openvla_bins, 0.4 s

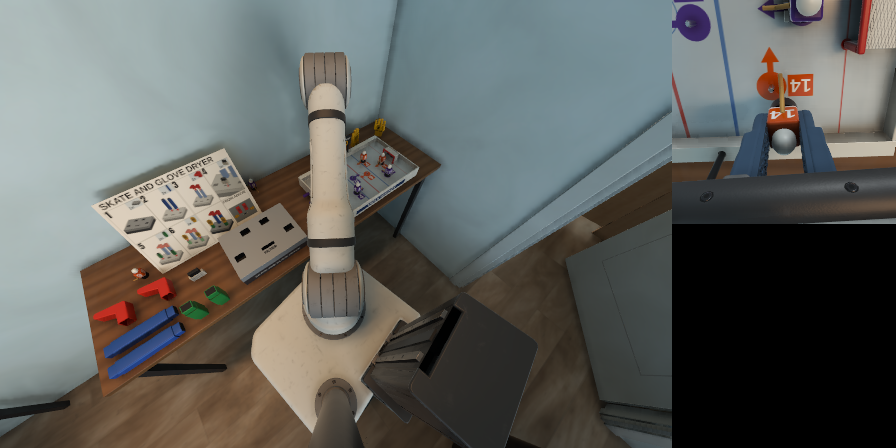R -33 -259 988, 0 54 84, -75 56 -35, 23. Base. Head -49 58. Camera 1584, 0 -53 -85

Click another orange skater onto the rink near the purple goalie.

138 135 136 128 132 134 1 128 128 128 128 128
